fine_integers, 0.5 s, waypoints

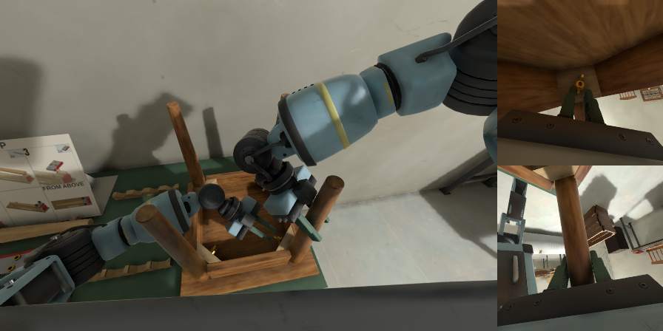R 313 -156 254, -46 -62 -64, 79 -61 1, 37. L 366 -74 86, -32 -78 -53, 73 -56 39, 17. Base. Camera 170 -3 613, 66 -3 -75, -5 -100 0
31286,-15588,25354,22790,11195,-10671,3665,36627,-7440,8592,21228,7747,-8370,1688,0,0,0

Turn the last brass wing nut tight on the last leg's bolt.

31385,-15552,24755,22877,11258,-10561,2664,38315,-9327,9296,22248,10929,-11364,0,2,4,0
